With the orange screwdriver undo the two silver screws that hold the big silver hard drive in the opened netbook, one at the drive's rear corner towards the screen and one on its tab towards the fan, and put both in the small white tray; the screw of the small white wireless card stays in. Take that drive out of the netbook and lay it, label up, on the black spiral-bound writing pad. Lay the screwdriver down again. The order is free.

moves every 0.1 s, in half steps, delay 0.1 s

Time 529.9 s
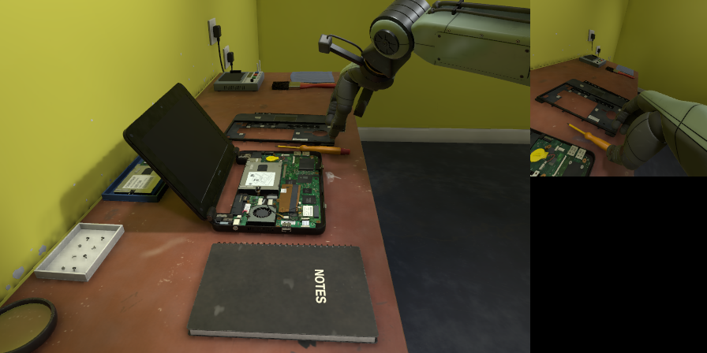C529 R533572432473596510518494598032t520531648i531581650m508581650r487549580e605518330

R494484500495498487500
R496492501
R498496501
hold
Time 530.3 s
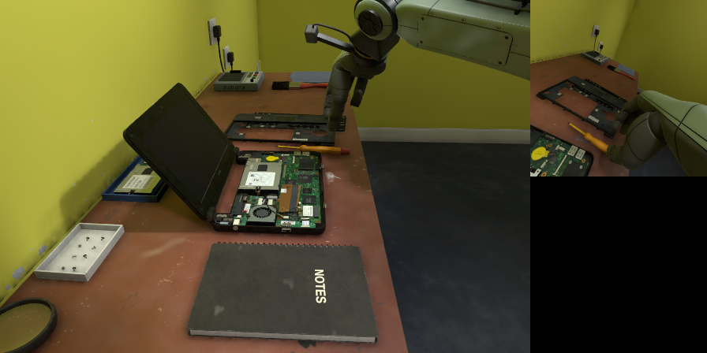C529 R532569432480598507516496599032t520531648i531581650m508581650r487549580e602518334

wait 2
Rt499496501i499507501m500496498
Rt500482503i497521503m499481484
Rt500469502i496534501m499472463
Rt501466499i493534498m500478450
Rt500473496i493523496m501491459
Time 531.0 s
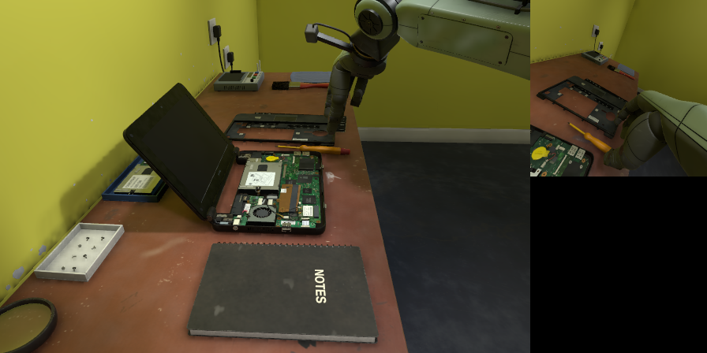C529 R532569432480598507516496599049t519514652i528602653m507562632r487549580e602518334

Ri493511497m501498481
Rm501499493
Rm500500497
R499500498t500502501i499494502
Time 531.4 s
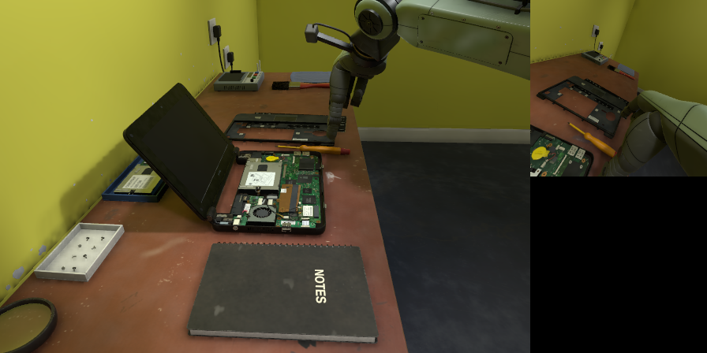C529 R532569432480598507516496599082t519488648i520625648m508552593r487549580e602518334

R494500493t500504501i500490502
R486500485499500498500t500504501
R472500472498498494500t500505501
R463498462498498494500i500497499
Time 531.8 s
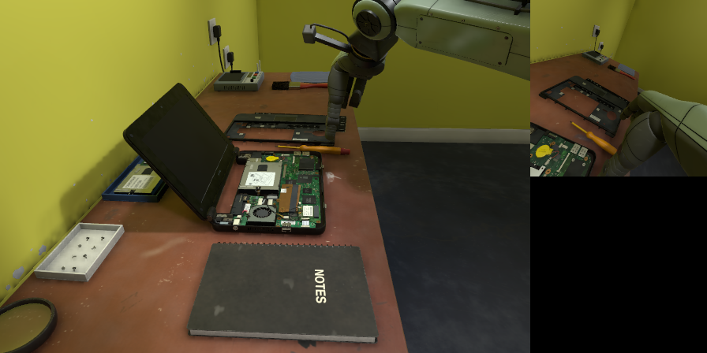C529 R530569430481598507517496599075t519490648i519615650m508552590r487549580e601518334

R457498455498498494500i500497499
R454498452496498493500i500496500
R454498452496498493500i500494500
R454500452496498493500i500493500
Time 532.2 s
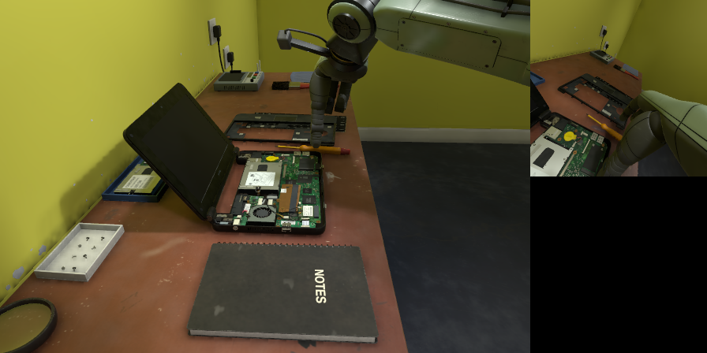C529 R521569420486599506515496599069t519494649i520612650m508552590r487549580e599517335

R454500452496500493500t500495499i500495500
R454498452497500495500t500495499i500494500
R454500452496498493500i500494496
R454498452496498493500i500494495
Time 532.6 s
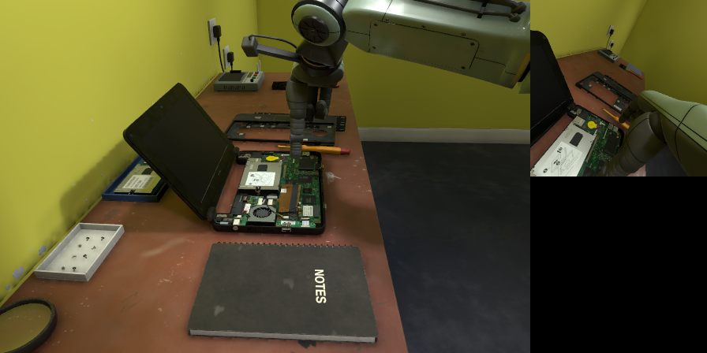C529 R512569409491599504515497599069t519490648i520604650m508552590r487549580e593517336

R454498452496498493500i500495492
R455498454496498493500i500496492
R457500455497498495500i501496492
R460500459497498495500i501496492
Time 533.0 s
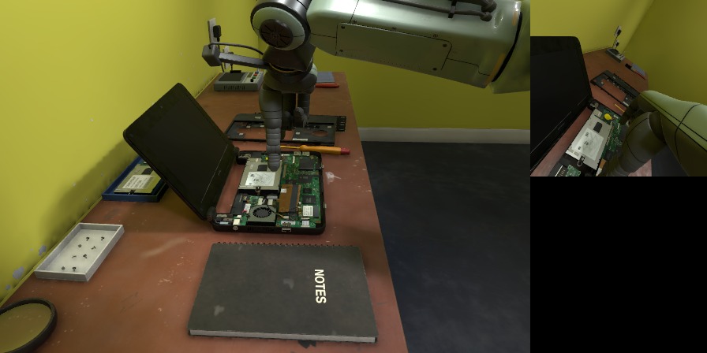C529 R502569399497600502513498599066t519489648i520595641m508552590r487549580e585515337

R471498468i501496492
R482498480497498497500i501496494
R491500490i501496497
Ri501496499
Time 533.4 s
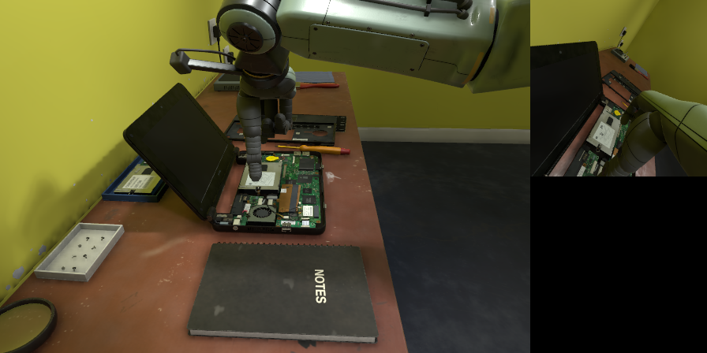C529 R495568391500600501512499599063t519489648i522590631m508552590r487549580e579514337

Ri501495500
Ri500495500
Ri500495500
R500508500i500495500e500508500
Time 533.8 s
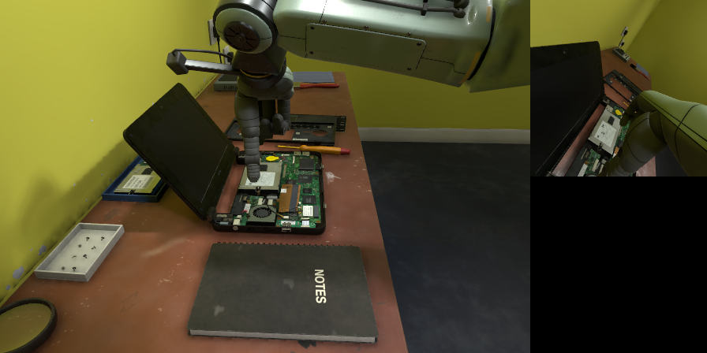C529 R495569391500600500512500599060t519489648i523584630m508552590r487549580e579514337

R500524500i501495500e500524500
R500540500i501495500e500538500
R500546500i501495500e500542500
R500546500i500495500e500542500
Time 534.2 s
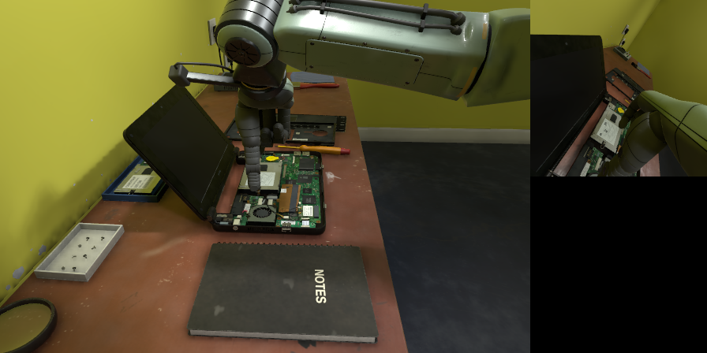C529 R495574391500600500512500599057t519489648i523578630m508552590r487549580e579518337

R500538500i500495500e500542500
R500524500i500495500e500534500
Ri501495500
Ri501495500
